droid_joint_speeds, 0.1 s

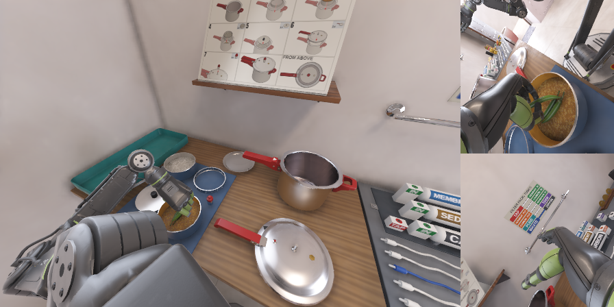R joints 16 27 10 143 32 -54 102, 455 -203 374, 59 79 16, 79 -61 10, 96, tips 15 -12 123, 21 106 124, 4 106 125, -13 107 122, -28 104 102. L joints -42 39 60 129 101 -100 -85, 192 387 65, 22 2 -97, -10 100 0, 0, tips 17 -35 107, 19 -56 108, 7 -44 67, -10 -42 60, -21 -41 54. Torso joints 352. Base. Head 43 38. Camera 82 60 554, 57 54 -61, 69 -73 0

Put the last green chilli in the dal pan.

[0.00, 0.00, 0.00, 0.00, 0.00, 0.00, 0.00, 0.00, 0.000, 0.000, 0.000, 0.000, 0.000, 0.000, 0.000, 0.000, 0.000, 0.000, 0.000, 0.000, 0.000, 0.000, 0.000, 0.00, -0.04, -0.09, -0.04, -0.09, 0.05, -0.08, 1.00, 0.000, 0.000, 0.000, 0.000, 0.000, 0.000, 0.000, 0.000, 0.000, 0.000, 0.000, 0.000, 0.000, 0.000, 0.000, 0.000, 0.000, 0.000, 0.00, 0.00, 0.00]
